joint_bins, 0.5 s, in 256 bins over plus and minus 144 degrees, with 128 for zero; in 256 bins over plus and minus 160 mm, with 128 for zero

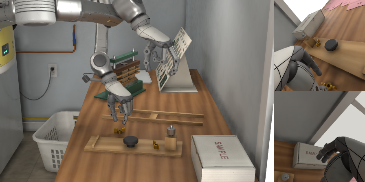R joints 91 69 -86 111 63 -81 97, 703 -298 301, 0 0 -100, 86 -51 0, 66, tips 12 10 134, 26 92 136, 7 92 135, -11 44 71. L joints 107 16 -133 103 17 -31 131, 564 -124 57, 0 0 -100, -78 62 0, 14, tips 15 -29 134, 17 -72 135, 7 -47 81, -11 -44 72. Torso joints 731. Base. Camera 606 -1577 639, 2 95 -31, 100 -2 0

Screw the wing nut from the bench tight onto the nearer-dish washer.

128 128 128 128 128 128 128 163 128 128 128 128 128 128 128 128 128 128 128 128 127 127 128 128 129 126 129 34 128 128 128 128 128 128 128 128 128 128 128 128 128 128 128 128
